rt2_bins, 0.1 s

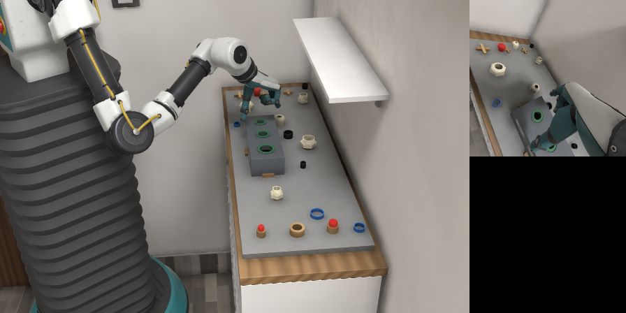R 431 -335 105, 0 0 -100, 100 -1 0, 71, tips 15 -12 123, 15 106 124, 6 43 74, -10 40 66, -22 39 60. Base. Camera -375 -1362 796, 48 69 -54, 81 -59 -3

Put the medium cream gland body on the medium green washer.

0 131 129 128 128 128 126 68 128 129 128 128 127 128 128 128 128 128 128 128 128 128 128 128 128 128
